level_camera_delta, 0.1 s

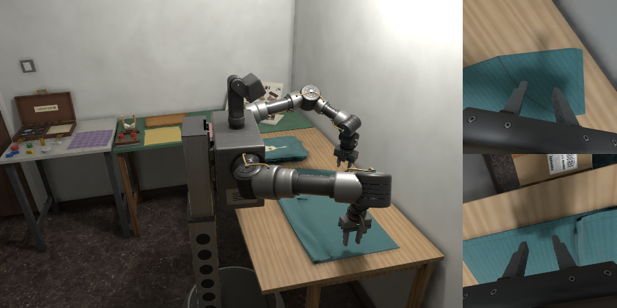R 437 977 1031, 0 100 0, -98 0 -20, 42. L 555 960 1566, 6 97 25, 77 11 -63, 44. Base. Camera 1044, -2 48 88, 100 4 0

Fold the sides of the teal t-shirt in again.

R533492509500500500500 L519506503508492491500 B500500500
